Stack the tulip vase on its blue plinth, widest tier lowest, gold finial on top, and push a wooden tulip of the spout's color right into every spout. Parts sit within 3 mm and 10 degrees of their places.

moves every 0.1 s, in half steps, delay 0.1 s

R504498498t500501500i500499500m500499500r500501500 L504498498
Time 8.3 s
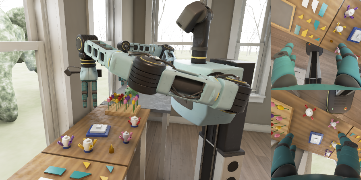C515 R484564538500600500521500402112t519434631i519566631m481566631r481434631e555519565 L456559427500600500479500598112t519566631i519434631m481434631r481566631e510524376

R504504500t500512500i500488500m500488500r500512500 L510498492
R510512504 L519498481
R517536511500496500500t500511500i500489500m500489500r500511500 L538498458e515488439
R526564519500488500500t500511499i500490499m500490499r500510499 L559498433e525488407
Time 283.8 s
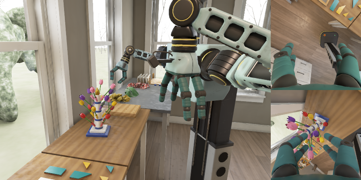C515 R469567558460587469587546518040t519472631i519528631m481529631r481471631e564539574 L530539359500600500470500596112t519566631i519434631m481434631r481566631e592518331

R482536566487546487500e485500505
R482536566487544487500e481494507
R483538565487544487500e481496507
R483540565485544486500e479498508
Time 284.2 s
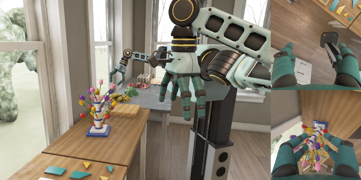C515 R466574570460587472592539490040t519472631i519528631m481529631r481471631e562538575 L530539359500600500470500596112t519566631i519434631m481434631r481566631e592518331

R483540565485546486500e477498507
R481540564486546489500e474498507
R481540564486546489500e474496507
R482542562486546489500e470500507
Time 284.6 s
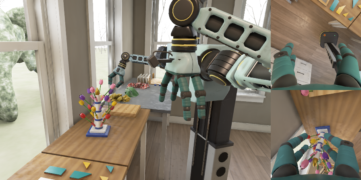C515 R462581581460588474588529463040t519472631i519528631m481529631r481471631e558538576 L530539359500600500470500596112t519566631i519434631m481434631r481566631e592518331

R482544562486546489500
R482544562488546490500
R481546559488544490500
R483546558488546490500
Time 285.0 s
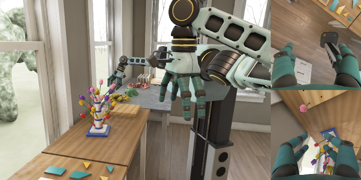C515 R459588592460589477576518438040t519472631i519528631m481529631r481471631e552538577 L530539359500600500470500596112t519566631i519434631m481434631r481566631e592518331

R483548558486546489500
R483554558486546489500
R481560557486544491500e442504501
R481574552490536494500e438510497
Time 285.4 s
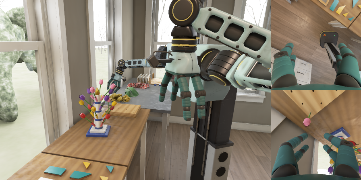C515 R456597602461589479558507419040t519472631i519528631m481529631r481471631e544536578 L530539359500600500470500596112t519566631i519434631m481434631r481566631e592518331

R486584545493528496500e436514493
R493576533e447518490
R499560521e471552479
R500550507502504501500e484574473
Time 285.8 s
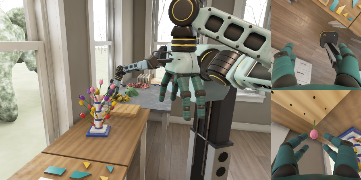C515 R453611610460590481543499410040t519472631i519528631m481529631r481471631e533538577 L529539359500600500470500596112t519566631i519434631m481434631r481566631e592518331

R501548498e486574470
R500544496e482558472
R500532496e485540479
R501520498e491526485
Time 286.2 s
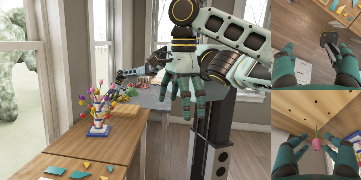C515 R453619611460590481541500409040t519472631i519528631m481529631r481471631e530550573 L530539359500600500470500596112t519566631i519434631m481434631r481566631e592518331

R501510498e495514492
Re498506496
hold
hold
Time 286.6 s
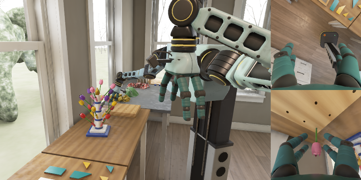C515 R453622611460590482541500409040t519472631i519528631m481529631r481471631e529553570 L529539359500600500470500596112t519566631i519434631m481434631r481566631e592518331

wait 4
R503496499
hold
hold
hold
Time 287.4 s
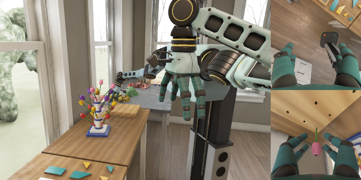C515 R453622611460590482541500409040t519472631i519528631m481529631r481471631e529553570 L529539359500600500470500596112t519566631i519434631m481434631r481566631e592518331

Rm500491500r500509500
Rm500488500r500512500
hold
hold
Rm500495500r500505499
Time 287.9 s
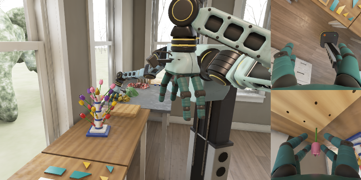C515 R453622611460590482541500409040t519472631i519528631m481520631r481480632e529553571 L529539359500600500470500596112t519566631i519434631m481434631r481566631e592518331

Rm500493499r500508498
Rm500491498r500510497
Rm500489497r500512496
Rm500487496r500514495
Rm500485495r500516494
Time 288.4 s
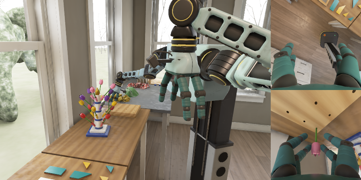C515 R453622611460590482541500409040t519472631i519528631m481519632r481481632e529553571 L529539359500600500470500596112t519566631i519434631m481434631r481566631e592518331

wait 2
R501484498
R501466498
R502432497
R506406494e536476518
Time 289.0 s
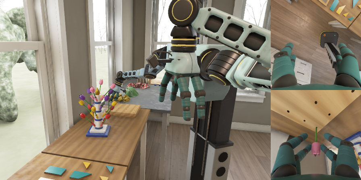C515 R453620611460590482541500409040t519472631i519528631m481519632r481482631e530553571 L529539359500600500470500596112t519566631i519434631m481434631r481566631e592518331

R513384482e550478518
R523378467500498500500e559486511
R530376448e565494506
R535378437e564498500
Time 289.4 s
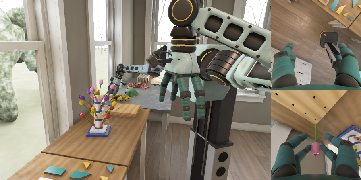C515 R454603609460590482541501409040t519472631i519528631m481519632r481482631e538549574 L529539359500600500470500596112t519566631i519434631m481434631r481566631e592518331

R537382426e556500498
R535384423e543500496
R529388417e530498498
R524390413e517496499
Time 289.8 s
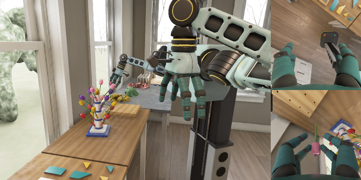C515 R460582597459590483541501409040t519472631i519528631m481519632r481482631e549549574 L530539359500600500470500596112t519566631i519434631m481434631r481566631e592518331

R517392406e502492504
R509394404498500496500
R498398399498506489500
R485402396497512482500
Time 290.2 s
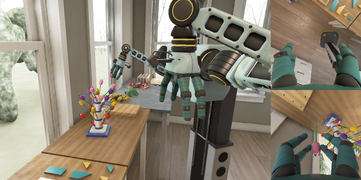C515 R463563582460590483541501409040t519472631i519528631m481519632r481482631e551548574 L530539359500600500470500596112t519566631i519434631m481434631r481566631e592518331

R471410392499518471500
R460418392501524465500
R443430391501526461500
R428442393503528462500
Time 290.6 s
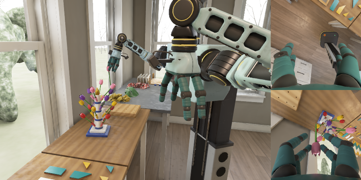C515 R459548565472595487532497405040t519472631i519528631m481519632r481482631e539536578 L530539359500600500470500596112t519566631i519434631m481434631r481566631e592518331

R413458398505528463500
R402474405508530465500
R394494414511530464500
R387510421512530465500e364416400
